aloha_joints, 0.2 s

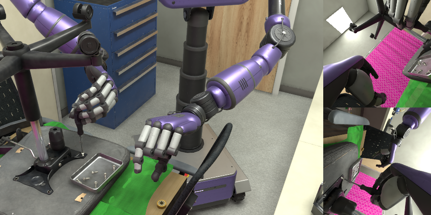R joints -1 89 -58 135 -56 -73 48, 536 -652 913, 67 -71 -23, 74 67 7, 26, tips 25 55 218, 37 106 219, 7 108 219, -21 102 213, -48 106 191. L joints 59 -15 -92 49 119 19 -69, 811 -475 846, 55 -51 -66, -27 64 -72, 45, tips 27 -33 218, 27 -132 220, 11 -76 130, -17 -70 116, -37 -68 104. Torso joints 507. Camera 1647 -705 1605, -81 26 -52, 29 96 2
[1.023, -0.267, -1.604, 0.850, 2.077, 0.325, -1.200, 0.27, 0.027, -0.033, 0.218, 0.027, -0.132, 0.220, 0.011, -0.076, 0.130, -0.017, -0.070, 0.116, -0.037, -0.068, 0.104, -0.024, 1.555, -1.012, 2.358, -0.983, -1.267, 0.841, 0.15, 0.025, 0.055, 0.218, 0.037, 0.106, 0.219, 0.007, 0.108, 0.219, -0.021, 0.102, 0.213, -0.048, 0.106, 0.191, 0.507]

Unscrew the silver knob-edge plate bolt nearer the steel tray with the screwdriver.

[1.023, -0.267, -1.603, 0.849, 2.076, 0.325, -1.198, 0.27, 0.027, -0.033, 0.218, 0.026, -0.131, 0.220, 0.011, -0.076, 0.129, -0.018, -0.071, 0.115, -0.037, -0.068, 0.104, -0.057, 1.688, -1.050, 2.295, -1.200, -1.120, 1.081, 0.06, 0.029, 0.083, 0.209, 0.035, 0.087, 0.212, 0.007, 0.099, 0.215, -0.021, 0.102, 0.213, -0.048, 0.106, 0.191, 0.507]
